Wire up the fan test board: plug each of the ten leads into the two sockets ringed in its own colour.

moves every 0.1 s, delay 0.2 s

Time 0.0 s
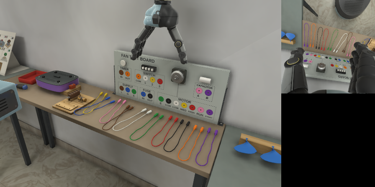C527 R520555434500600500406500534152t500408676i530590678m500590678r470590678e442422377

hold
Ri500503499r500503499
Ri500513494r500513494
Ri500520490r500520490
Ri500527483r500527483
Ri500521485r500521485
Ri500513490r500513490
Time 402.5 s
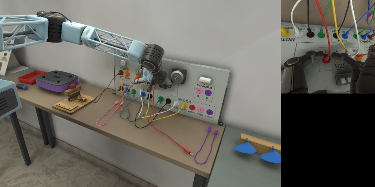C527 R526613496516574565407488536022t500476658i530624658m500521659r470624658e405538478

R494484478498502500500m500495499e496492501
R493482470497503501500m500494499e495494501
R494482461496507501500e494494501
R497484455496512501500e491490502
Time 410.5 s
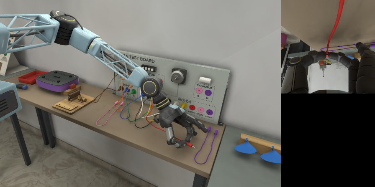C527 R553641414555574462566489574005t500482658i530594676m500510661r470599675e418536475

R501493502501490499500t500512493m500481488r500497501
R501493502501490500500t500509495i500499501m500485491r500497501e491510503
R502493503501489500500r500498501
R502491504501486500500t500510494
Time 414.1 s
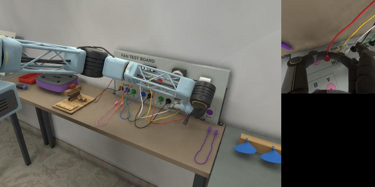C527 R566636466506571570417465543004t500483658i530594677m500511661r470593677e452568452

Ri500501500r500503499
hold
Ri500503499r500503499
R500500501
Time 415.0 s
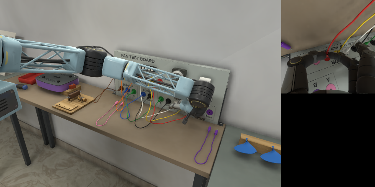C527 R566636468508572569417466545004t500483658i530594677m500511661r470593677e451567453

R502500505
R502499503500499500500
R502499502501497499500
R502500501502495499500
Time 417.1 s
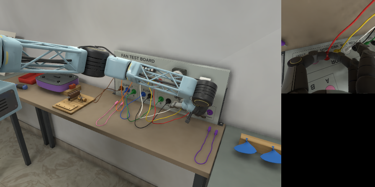C527 R568636471505571571414466539004t500483658i530594677m500510662r470595676e454567451

hold
Rt500511494m500482488
R500500502t500500501m500499500
Rt500499500m500501500
R500500500
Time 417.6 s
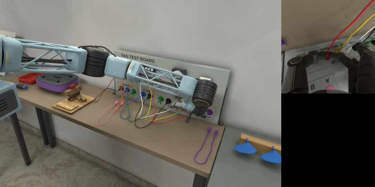C527 R568636471505571571414466539004t500483658i530594677m500510662r470595676e454567451

R499501497501499499500t500499499m500502500
R498502495501498499500t500497499i500512494m500505499r500511494
R497504496502497499500t500494500i500519489m500508499r500517491
R497505497502496499500t500496500i500523486m500507499r500517490
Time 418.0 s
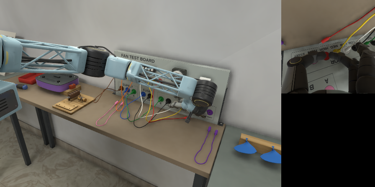C527 R567636471504570571414467538007t500482658i530594676m500512662r470595676e454567451

R497506498t500498500i500518488m500504499r500516489e501508496
R497506499t500501500i500511491m500501499r500514490
R498504500i500506495r500510492
Ri500503497
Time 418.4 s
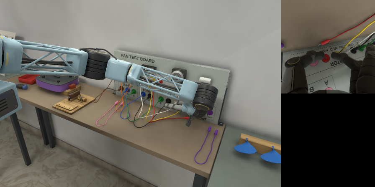C527 R566638470502569573412467534018t500478658i530620661m500519660r470616664e455569450

Rt500501500i500505496r500503498
Rt500504500i500503497m500497500
Rt500505500m500495500
Rm500495500
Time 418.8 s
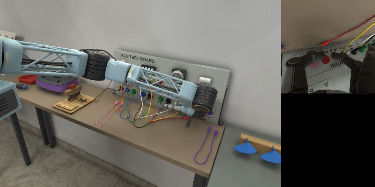C527 R566639470502569573412467534016t500479658i530623658m500519660r470625657e455570450

Rt500504500m500495500
Rt500503500m500495500
Rt500504500m500495500
Rt500504500m500495500
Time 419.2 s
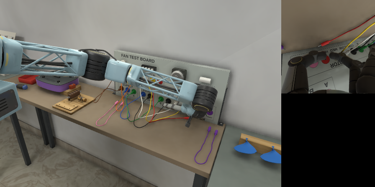C527 R566639470502569573412467534005t500484658i530625657m500513660r470623659e455570450

Rt500504500
R500500501t500504500
Rt500501499i500499501m500497498
Rt500501499i500494505m500496498r500498501
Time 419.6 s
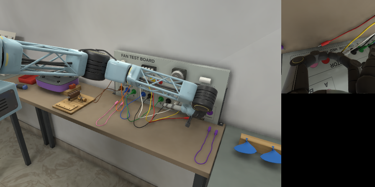C527 R566639470502569573412467534000t500488659i530625657m500508661r470623659e455570450

Rt500501498i500493506r500496503
R501499501i500492506m500496498r500497503
R501499503t500502499i500492506r500499500
R502499505i500493505r500501499
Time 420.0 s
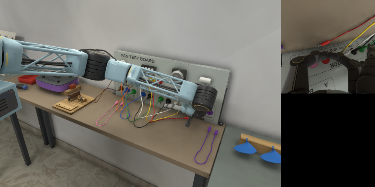C527 R566639470502569573412467534000t500488658i530619661m500507660r470616664e455570450

R502500506r500499501
R502500506r500495503
R501500506r500497502
R502500505i500499501
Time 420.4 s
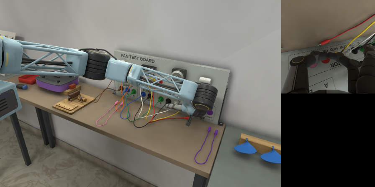C527 R567639472502569573412467534000t500488658i530612667m500507660r470617664e455569450

R502500504t500501499r500498501
R502501504r500497502
R501501504m500497499
R500501504
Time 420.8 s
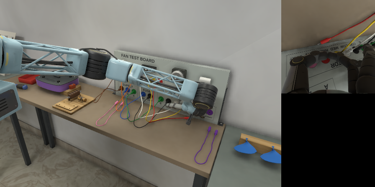C527 R568639474502569573412467534000t500488658i530611668m500507660r470612667e456569449

hold
R499500501
Rt500501499m500498499
hold
R498497496t500500499i500501499m500500499r500501499
R495492487499501499500t500495500i500506495m500507500r500507495
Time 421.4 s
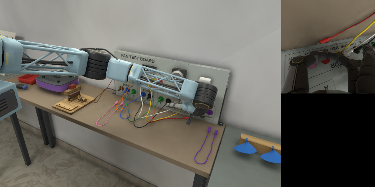C527 R568639475502568573412467534000t500487658i530611668m500507660r470610668e456569449

R493487478498504498500t500490500i500512491m500513500r500512491
R492485473497507498500t500489500i500512491m500514500r500512490e484500512
R493486473495510498500i500508493
R495489475493514498500t500496500i500503497
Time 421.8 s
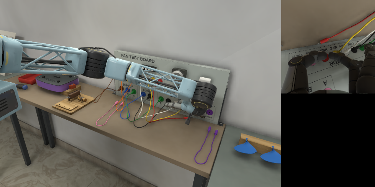C527 R566636471505569572412468536007t500483658i530617663m500513660r470617663e453568452

R496491478492516499500t500499500r500502499
R497493480491517499500m500499500
R498495481491518500500i500503497m500499500e475500514
R498495483492518500500e475501513
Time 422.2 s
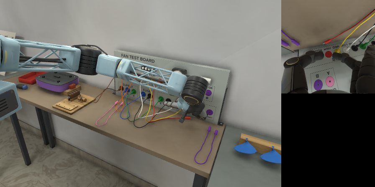C527 R564632460519574564420474554023t500476657i530621660m500522660r470625656e444567458

R499497485492518501500e478500511
R499498486492518502500i500503497
R500499487492518503500
R499500488492517504500i500503497
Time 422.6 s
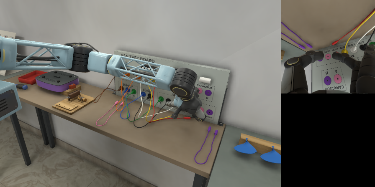C527 R564630453533581549436481574022t500476658i530620661m500521660r470625657e435567463

R500500488492517504500i500503497e491497505
R500501489493517505500i500506495e492498504
R500503490493518506500
R501504490494518506500i500505496
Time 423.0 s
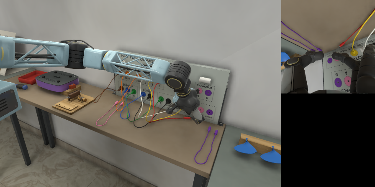C527 R564630447538587531457487589022t500476658i530618663m500521660r470625657e429565466

R501504491495518507500i500503497
R500504491496518507500
R500504492496517508500e507496498
R500505493496517508500
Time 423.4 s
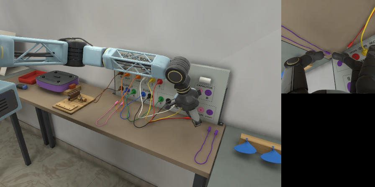C527 R564631443536592514482492598022t500476658i530623658m500521660r470625657e429562467

R500506494497517508500
R500506495498517508500
R498507496498517508500
R496508499498517509500
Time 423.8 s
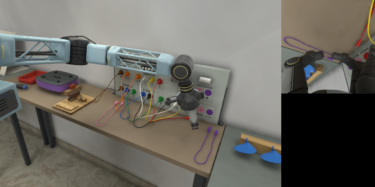C527 R564634439528596502507496600022t500476658i530625657m500521660r470625657e432560466

R493511506499517509500e512500494
R489514512499516509500
R486517517499515509500
R486516519499514509500
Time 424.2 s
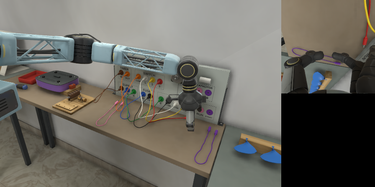C527 R562637439516599494531501595022t500476658i530625657m500521660r470625657e438558464

R489515516500511507500
R494514511500506504500
R497513508
R498512506
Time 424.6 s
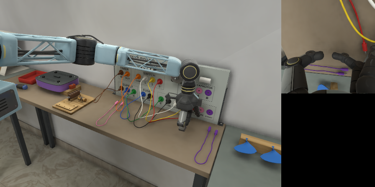C527 R557644446503600490549507587022t500476658i530625657m500521660r470625657e441559462

R499509501
R499504493499500498500
R500500485498500497500
R500499482498500496500
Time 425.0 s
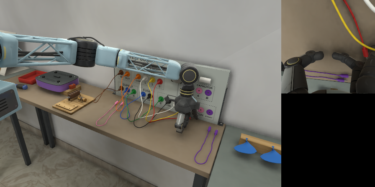C527 R556649448501600490550508586022t500476658i530625657m500521660r470625657e441561462

R500498480498499495500e490509503
R500498478497499495500e488510503
R500498477497500495500e490510502
R501499477496500495500
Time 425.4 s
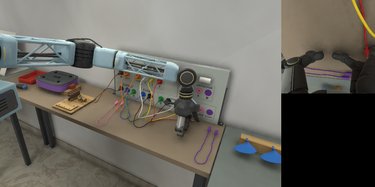C527 R556649441506599488550507586022t500476658i530625657m500521660r470625657e438563463

R501499475496499495500
R500498475497499495500
R500498473497499495500
R500499472497499495500e492512499
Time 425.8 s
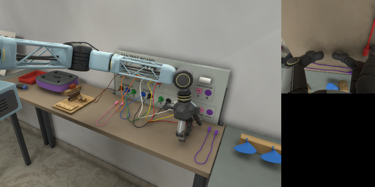C527 R556648431514598483550508586022t500476658i530625657m500521660r470625657e434567464

R500499472497498496500
R499499473497498496500
R499498474497499496500
R497499475497499496500
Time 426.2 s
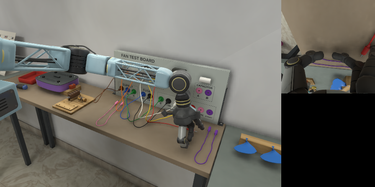C527 R557647420520596481549507587022t500476658i530625656m500521660r470625657e431570463

R497499475497498496500e493512499
R496499475498498496500e494507500
R498496479498498496500e496494504
R499490486498498495500i500499501e495486507
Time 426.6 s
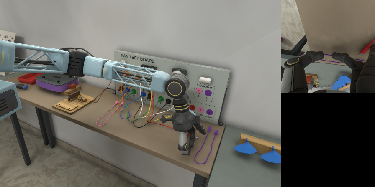C527 R556647410526594478547508588022t500476658i530625656m500521660r470625657e429574463

R501485497498498493500
R502482509499498491500
R504483525500497489500
R505486539500497486500e465509509
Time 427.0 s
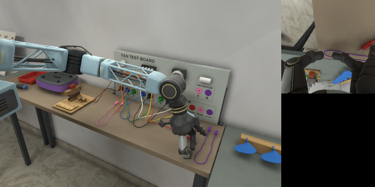C527 R556643404534591477545506589022t500476658i530625657m500521660r470625657e426571465

R506489549501497484500e460512508
R506490552501497483500e461498511
R505491546501497485500e468493510
R504493537501498488500e474499506
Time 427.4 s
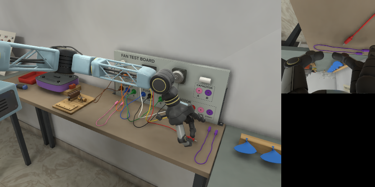C527 R558637418551584479542497591022t500476658i530624657m500521660r470625657e414573469

R502496524501499492500e483506501
R501498511
hold
hold
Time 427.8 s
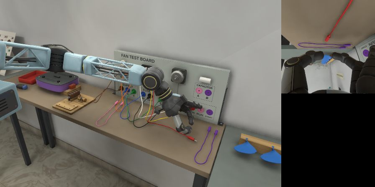C527 R560634433565574482538489592022t500476658i530624657m500521660r470625657e403572471

R500500500
R501505500500502500500
R502514501500505500500
R502522501500508500500e505506497
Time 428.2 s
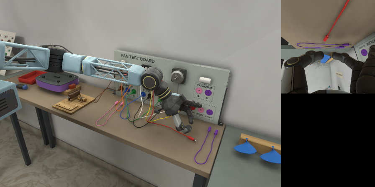C527 R560634434565574482538488592022t500476658i530624657m500521660r470625657e403572471

R502526503500510500500e506509496
R502525502500509500500e508504497
R502521502500505500500e509492501
R500514501500502501500e508488503
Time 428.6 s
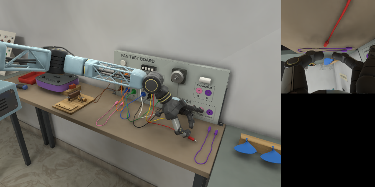C527 R561641434563574476547488587022t500476658i530624657m500521660r470625657e404574470

R500506500e504492502
R500502499500500500500
R500499500
hold
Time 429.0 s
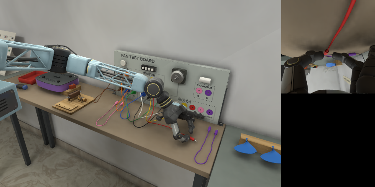C527 R561648434561574472552489585022t500476658i530624657m500521660r470625657e407572471

hold
R500504500
R501509500
R501511500
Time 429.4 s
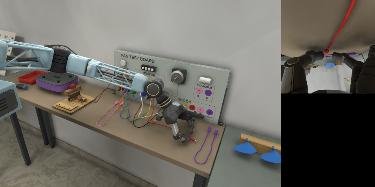C527 R561648434561574473552489585022t500476658i530624657m500521660r470625657e407571471

R500509500
Rt500503501m500497500
Rm500495500
Rt500503502
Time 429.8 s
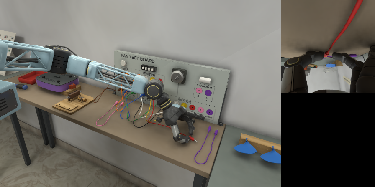C527 R562650434562574472552489585021t500477656i530625657m500521660r470625657e408572470

Rm500495500
Rt500502502m500495500
Rt500502502m500495500
Rt500502502m500495500
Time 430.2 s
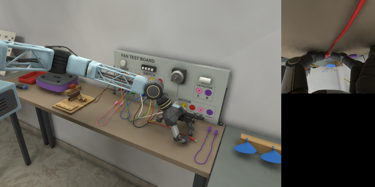C527 R562650434561574472552489585013t500480656i530625656m500516660r470625657e408572470

Rt500503502m500495500
Rt500501500m500495497
Rt500508496i500494505m500485490r500496503
Rt500515491i500493506m500475481r500493506
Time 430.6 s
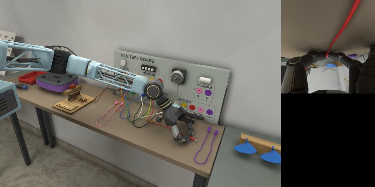C527 R561650434561574472552489585007t500481657i530625656m500511660r470625657e408572470

Rt500518490i500493506m500473479r500493506
R500504500t500519490i500493506m500471479r500492506
R500499500i500492506r500492506
R499492498t500519489r500492506
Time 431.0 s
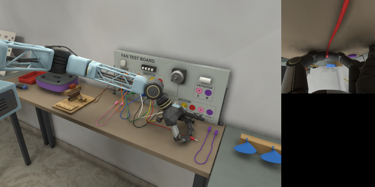C527 R562650434562574473551489585005t500482656i530623658m500511659r470619662e408572470

R497484495i500492506m500470478r500492505
R495480493i500492506m500470477r500493504
R495481492t500516490i500492505m500474481r500495503e495492504
R497486493t500513492i500492505m500479486r500492505e497496502
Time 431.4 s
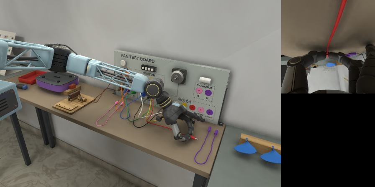C527 R561647434562574473551488585005t500482658i530616664m500511660r470609669e407570471

Rt500510494i500492505m500484490r500492505
Rt500509495i500492505m500486491r500495502
Ri500492505r500501499
Ri500491504r500501499
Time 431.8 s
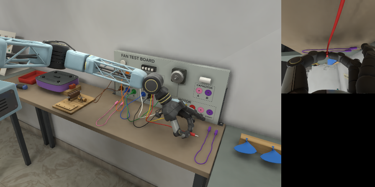C527 R560641431562574473551488585005t500482658i530606670m500510661r470600675e406567472

Ri500493503r500498500
R500499500500499500500
R500495500501493500500r500497501
R500490500502487500500
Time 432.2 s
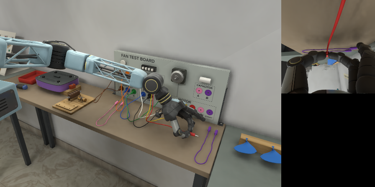C527 R560641431561574473552489585005t500482658i530596676m500510661r470598675e406567472

R500487499502483499500t500510494m500484490r500498501e496503500
R501487499502482499500t500512492m500481487e497512497
R501487499503481499500t500514491m500478485e499519494
R501486499503481499500t500516490m500476483e503519493
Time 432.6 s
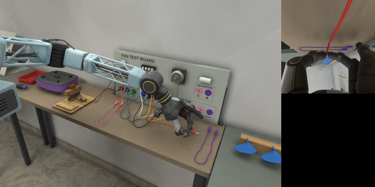C527 R560638431565574484538487592005t500482658i530595676m500510661r470595676e405566473

R501488500503481499500t500518488m500473480e507518492
R501489502503481500500t500519486m500471477e513506495
R501492504503481500500e518494498
R501493504503481500500t500519487e520498496
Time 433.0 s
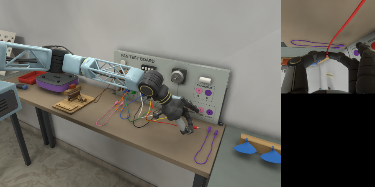C527 R560632432568574504513483598005t500482658i530595676m500510661r470595676e406573471

R501496506503481501500e520506493
R501498507503482501500e522508491
R501500509503481501500e524497494
R500501509503481501500e528487496
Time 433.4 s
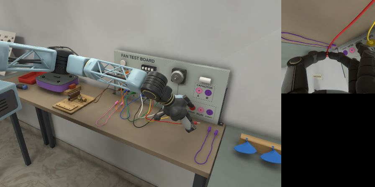C527 R560629434564573524486480597005t500482658i530595676m500510661r470594676e412574469

R500502510504481501500
R500504512504481502500
R501505513503481502500
R501505514502482502500
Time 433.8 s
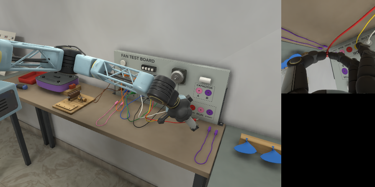C527 R560630439553572545459475588005t500482658i530595676m500510661r470594676e425572466

R500507514502482503500
R500508515503481503500t500518488m500472480e526508484
R501508515503481502500t500515490i500498501m500477484r500498501e526509483
R501507516503481502500t500517489i500499501m500475482r500499500
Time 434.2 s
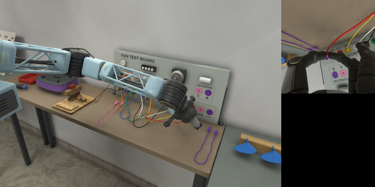C527 R560631445539572557441472576005t500482658i530595676m500510661r470594676e432573462

R502507519502481503500t500518487m500472479e528493487
R504507520502482503500t500519486m500471478r500501500e530486488
R508504524502485502500t500521486m500469477e526487489
R510503527501489502500i500500499
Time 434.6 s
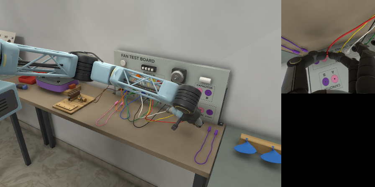C527 R560634452520571567424468557005t500482658i530594677m500510661r470593677e442574456

R512502527500494501500
R512501523
R508499514
hold
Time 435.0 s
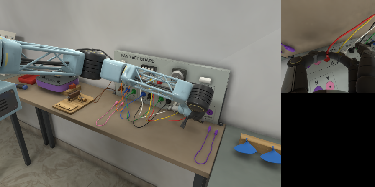C527 R564636463507570571417465543004t500483658i530593676m500511661r470594677e451570452

Rt500518488i500499501m500472481r500498500
Rt500515490i500495503m500477485r500496502
Rt500512492i500494503m500482489r500495502
Rt500511493i500498501m500483490r500498501
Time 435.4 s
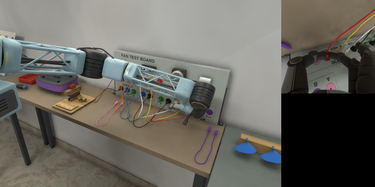C527 R566636466507570571416465543004t500483658i530594676m500511661r470594677e452569452

Ri500502499r500501499
hold
Ri500504498r500503498
R501500501
